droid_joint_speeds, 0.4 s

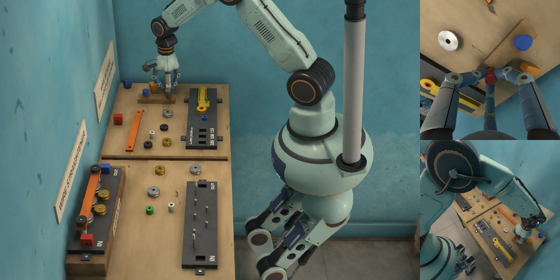R joints 42 33 94 8 46 42, 384 -361 57, 1 0 -100, 1 -100 0, 18, tips 0 -16 146, 15 9 146, -15 9 145. Torso joints 269. Base. Camera 557 1421 1132, -15 -79 -59, -98 18 1

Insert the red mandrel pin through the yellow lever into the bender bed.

[0.01, -0.47, 0.45, 0.00, 0.03, -0.01, 0.98, 0.000, 0.004, -0.003, -0.005, -0.004, -0.005, 0.008, -0.003, -0.006, 0.000, 0.000, 0.000, 0.000]
